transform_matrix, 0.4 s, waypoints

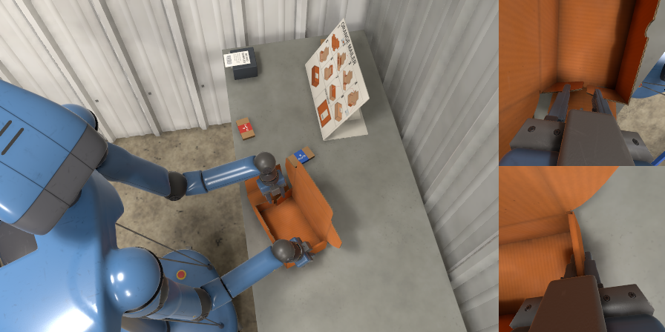R 568 -191 816, 49 -1 -87, -1 -100 0, 13. L 564 46 865, 7 -18 -98, -99 8 -9, 44. Base. Camera 238 -561 2404, 17 44 -88, 88 -47 -6
right matrix: 0.873 -0.013 0.488 0.568 -0.012 -1.000 -0.005 -0.191 0.488 -0.001 -0.873 0.816; gripper: 0.013
left matrix: -0.095 -0.993 0.073 0.564 -0.980 0.080 -0.181 0.046 0.174 -0.088 -0.981 0.865; gripper: 0.044
base: 0.000 0.000 0.000

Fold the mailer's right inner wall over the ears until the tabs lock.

right matrix: 0.877 -0.019 0.481 0.571 -0.019 -1.000 -0.006 -0.192 0.481 -0.003 -0.877 0.791; gripper: 0.011
left matrix: -0.091 -0.994 0.061 0.565 -0.981 0.079 -0.177 0.045 0.171 -0.076 -0.982 0.859
